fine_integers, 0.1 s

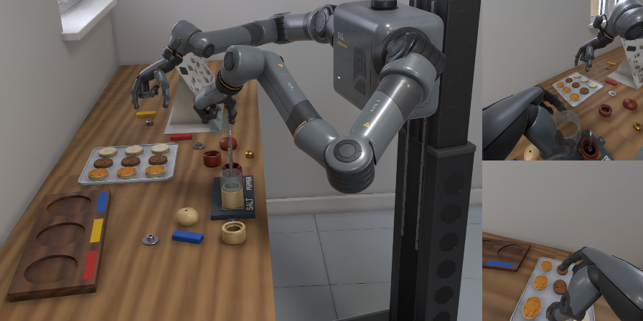R 597 -338 1043, 13 40 -91, 91 -41 -5, 45, tips 17 5 124, 27 88 125, 6 44 75, -13 40 66. L 462 -60 1070, -23 -35 -91, -88 47 5, 32, tips 17 -12 124, 26 -76 125, 6 -45 63, -14 -43 56. Base. Camera 751 1387 1610, -21 -89 -41, -97 25 -6
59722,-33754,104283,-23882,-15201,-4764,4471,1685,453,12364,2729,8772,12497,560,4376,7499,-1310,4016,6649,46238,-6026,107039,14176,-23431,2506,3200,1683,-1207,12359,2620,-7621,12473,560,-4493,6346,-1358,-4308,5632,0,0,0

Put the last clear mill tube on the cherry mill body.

59732,-33749,104281,-23844,-15217,-4769,4474,1684,406,12364,2736,8791,12497,560,4403,7448,-1333,4006,6581,43673,-8824,107652,13734,-23673,2384,1698,1846,-2511,12250,2521,-6434,12285,560,-4495,6337,-1342,-4264,5668,-14,-1,0
